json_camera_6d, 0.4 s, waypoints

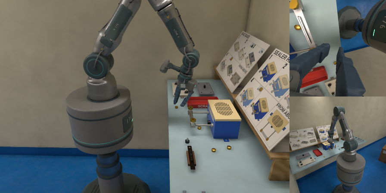R 168 27 1146, -18 82 55, -85 -41 33, 24. Base. Camera 644, -5 -90 -43
{"arm": {"position": [0.168, 0.027, 1.146], "rotation": [-0.495, 0.402, -0.770, -0.849, -0.413, 0.331], "gripper": 0.024}, "base": [0.000, 0.000, 0.000]}

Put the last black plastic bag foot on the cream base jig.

{"arm": {"position": [0.153, 0.113, 0.998], "rotation": [-0.494, 0.393, -0.776, -0.849, -0.411, 0.333], "gripper": 0.024}, "base": [0.000, 0.000, 0.000]}
